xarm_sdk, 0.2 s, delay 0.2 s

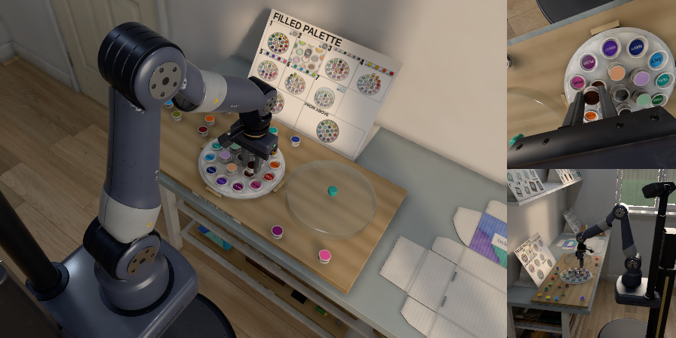R 436 -40 87, 0 0 -100, 0 100 0, 26. Base. Camera -134 -400 867, 55 34 -76, 58 -81 6
arm.set_servo_cartesian([436.4, -39.9, 87.5, -179.7, -0.1, 179.8])
arm.set_gripper_position(201)
base.move(0.0, 0.0, 0.0)

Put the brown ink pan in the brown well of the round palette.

arm.set_servo_cartesian([443.4, -26.8, 66.8, -180.1, 0.0, 179.4])
arm.set_gripper_position(0)
base.move(0.0, -0.1, 0.0)
